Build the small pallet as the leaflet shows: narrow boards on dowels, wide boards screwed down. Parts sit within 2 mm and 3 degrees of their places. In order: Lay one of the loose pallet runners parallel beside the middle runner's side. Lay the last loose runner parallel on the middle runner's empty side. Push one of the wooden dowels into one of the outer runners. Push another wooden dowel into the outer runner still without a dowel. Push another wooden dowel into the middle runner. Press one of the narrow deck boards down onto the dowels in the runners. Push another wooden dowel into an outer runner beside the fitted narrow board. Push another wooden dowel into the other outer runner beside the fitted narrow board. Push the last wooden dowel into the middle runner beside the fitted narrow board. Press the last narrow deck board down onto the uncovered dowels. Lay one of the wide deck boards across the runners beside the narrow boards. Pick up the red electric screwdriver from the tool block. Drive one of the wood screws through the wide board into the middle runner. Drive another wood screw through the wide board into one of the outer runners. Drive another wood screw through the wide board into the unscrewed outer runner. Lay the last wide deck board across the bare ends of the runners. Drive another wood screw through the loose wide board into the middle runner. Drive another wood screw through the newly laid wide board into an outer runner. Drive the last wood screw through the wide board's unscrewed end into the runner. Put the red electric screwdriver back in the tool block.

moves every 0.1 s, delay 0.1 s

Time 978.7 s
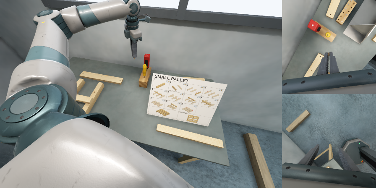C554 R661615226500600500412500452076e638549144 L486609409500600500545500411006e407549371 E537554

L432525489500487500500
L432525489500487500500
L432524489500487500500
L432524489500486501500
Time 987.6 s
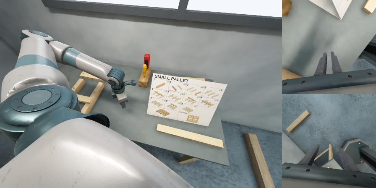C554 R661615226500600500412500452076e638549144 L470659343500600500539501408016e393563363 E537554

L565499470500516500500
L566499470499517500500
L565499469499517500500e592516522
L566499469499516499500
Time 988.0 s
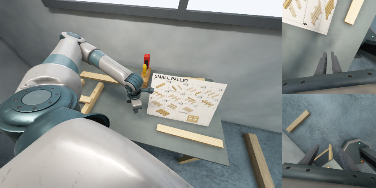C554 R661615226500600500412500452076e638549144 L492658334499600501522501402016e420571374 E537554

L565498470500516499500
L565498470500516499500
L565498470500516499500
L565499469500516500500
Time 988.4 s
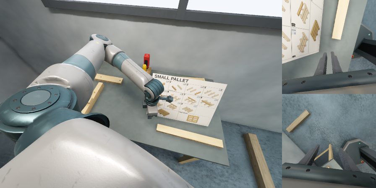C554 R661615226500600500412500452076e638549144 L513658324500600500504500400016e450575378 E537554

L565499470500516500500e582504487
L564498470500516499500e578500483
L559498473500515499500
L550498476500513499500
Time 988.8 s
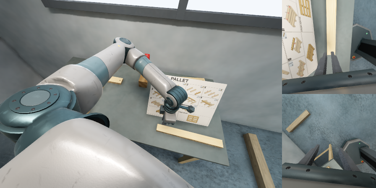C554 R661615226500600500412500452076e638549144 L534658315499600500486500401016e477577375 E537554

L534498484
hold
hold
hold
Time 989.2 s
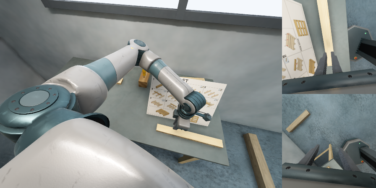C554 R661615226500600500412500452076e637549144 L547658309499600500475500403016e491577370 E537554

hold
hold
hold
hold
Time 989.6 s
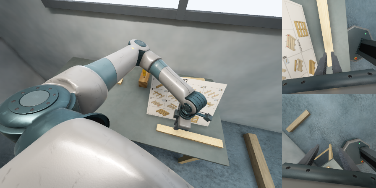C554 R661615226500600500412500452076e638549144 L548658309500600500474500403016e491577370 E537554

L498500501
hold
hold
hold
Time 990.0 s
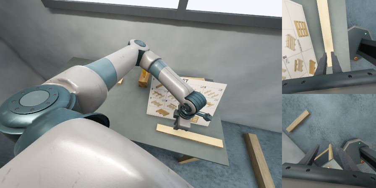C554 R661615226500600500412500452076e638549144 L548658309500600500474500403016e491577370 E537554

hold
L511508496500500500540
L525517492500500500540
L536525489500500500540
L542527488500500500513
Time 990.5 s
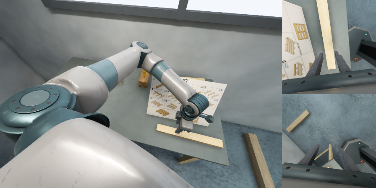C554 R661615226500600500412500452076e638549144 L553661307500600500474500403056e494578369 E537554

L543528487
L541528488
L533528490
L524527492
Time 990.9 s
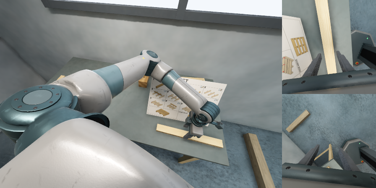C554 R661615226500600500412500452076e637549144 L566670304499600500474500403059e504585361 E537554

L514527496e510514487
L506526498
L501519499
hold
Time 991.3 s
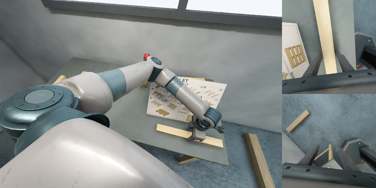C554 R661615226500600500412500452076e637549144 L571679302499600500474500403059e509590356 E537554

hold
hold
hold
L499499500500500499460
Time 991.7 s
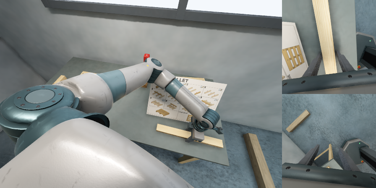C554 R661615226500600500412500452076e637549144 L571681302499600500474500403059e509591355 E537554

L499499500500500499460
L499499500500500500460
L499499500500500500490
L499496500500500500490
L499482500500500500490
L499465500
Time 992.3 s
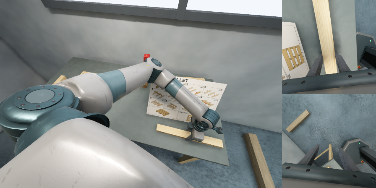C554 R661615226500600500412500452076e637549144 L571681302500600500474500403044e509591355 E537554

L498450500
L493445502
L478453507e487471520
L460466515e471477526
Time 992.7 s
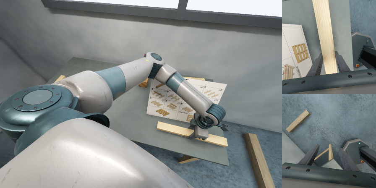C554 R661615226500600500412500452076e637549144 L571668302500600500475500403044e509584358 E537554

L444481521e456485530
L436491524e446491531
L432496525
L432498526
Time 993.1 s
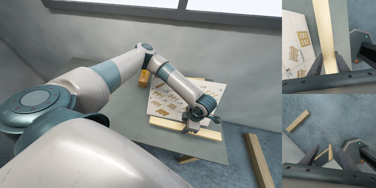C554 R661615226500600500412500452076e637549144 L556660308500600500474500403044e497578367 E537554

L431499526
L431499525
L431499525
L431499525e426489513
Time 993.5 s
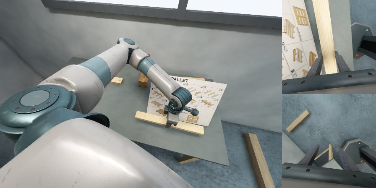C554 R661615226500600500412500452076e637549144 L537660315500600500474500403044e475577375 E537554

L431499526e421486510
L431498526e419485504
L431499526e417484499
L431499525
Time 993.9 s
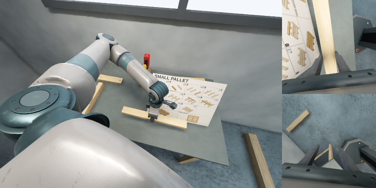C554 R661615226500600500412500452076e638549144 L513660325500600500474500403044e450574379 E537554

L431499525
L431498525
L431499525500500500500
L431499526
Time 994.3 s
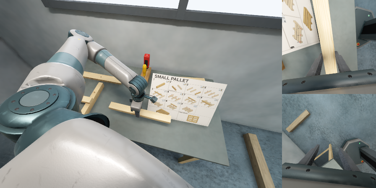C554 R661615226500600500412500452076e638549144 L494660332500600500474500403044e421568375 E537554

L431499526
L431499526
L431499526
L431499525
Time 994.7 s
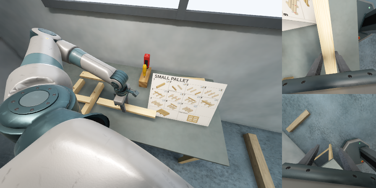C554 R661615226500600500412500452076e638549144 L469660342501600500474500403044e393561363 E537554

L432499525
L432498525
L432498526e454483444
L431498526e460486445
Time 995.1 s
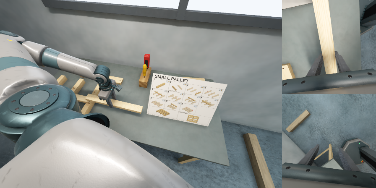C554 R661615226500600500412500452076e638549144 L448660350501600500474500403044e371555344 E537554

L431499526e466488448
L431499526e471490453
L432499526e477491458
L432499526e481493462
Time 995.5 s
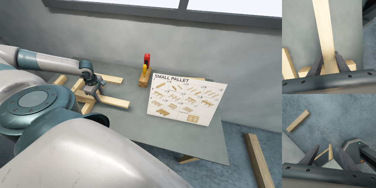C554 R662615226500600500412500452076e639549144 L428660358501600499474500403044e359550327 E537554

L432499527
L433498528
L433498530
L434498532e496498490
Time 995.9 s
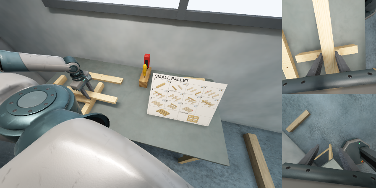C554 R662615226500600500412500452076e639549144 L404660368501600499474500403044e354547316 E537554

L435498533e498501495
L437498536e500505501
L438498537e503505508
L440500536e505506513
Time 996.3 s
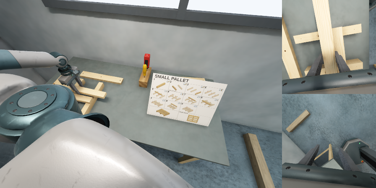C554 R662615226500600500412500452076e639549144 L383660379501600499474500403044e353547314 E537554

L448505530e506506516
L460510523e507506518
L476509514e506504514
Le503502508
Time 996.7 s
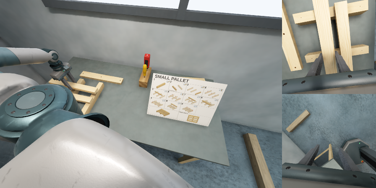C554 R662615226500600500412500452076e639549144 L366661389501600499474500403044e355549318 E537554

L496501502
hold
hold
hold
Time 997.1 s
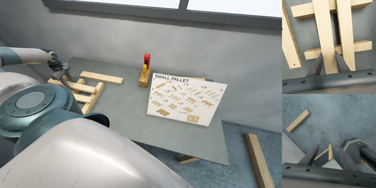C554 R662615226500600500412500452076e639549144 L363663391500600500474500403044e356550320 E537554

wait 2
L501498498
hold
L501498498
hold
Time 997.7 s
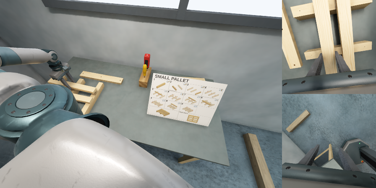C554 R662615226500600500412500452076e639549144 L363663391500600500474500403044e356550320 E537554

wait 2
L499501500500498500500
L498503500500497500500
L499504500
L499505500
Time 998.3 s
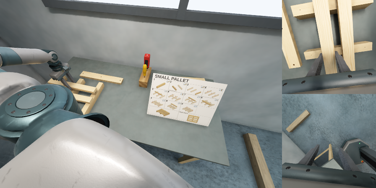C554 R662615226500600500412500452076e639549144 L363664391500600500476500403044e356550321 E537554

L500505500
L500505499
L500505499
L500505499
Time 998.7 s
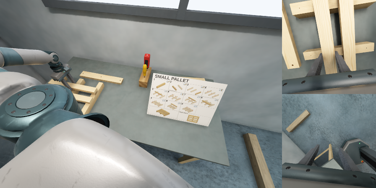C554 R662615226500600500412500452076e639549144 L363666391500600500477500403044e357550322 E537554

L500505499
L500505499
L500505499
L500505499
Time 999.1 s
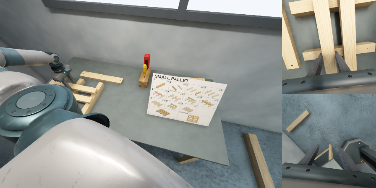C554 R662615226500600500412500452076e639549145 L363667392500600500477500403044e357550323 E537554

hold
hold
L500505499500500500510
hold
hold
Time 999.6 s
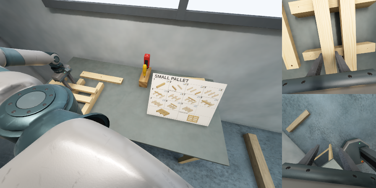C554 R662615227500600500412500452076e639549145 L363668392500600500477500403055e357550324 E537554

hold
L499496498
L500485498
L503475498
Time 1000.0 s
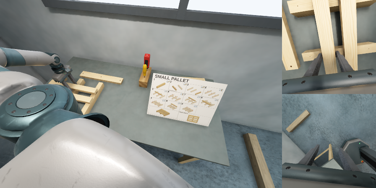C554 R662615226500600500412500452076e639549144 L363668391500600500477500403054e357551323 E537554

L517475495
L535482490e494497489
L553491486e498499495
L563495484
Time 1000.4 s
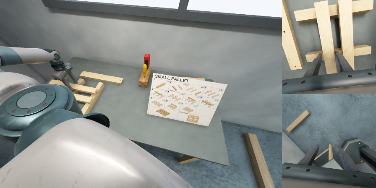C554 R662615226500600500412500452076e639549144 L369662390500600500477500403054e356549320 E537554

L564498484
L557499485
L539499489
hold
